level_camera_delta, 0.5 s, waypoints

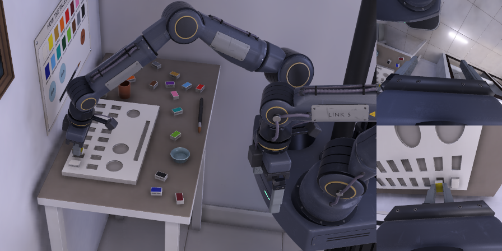R -275 1165 1346, -15 97 17, -16 15 -98, 18. L 197 939 970, 0 100 0, 20 0 -98, 110. Base. Camera 1209, 2 62 78, 100 -3 0

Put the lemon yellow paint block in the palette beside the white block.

R500506501498500499494 L500500500500500500500 B501500500
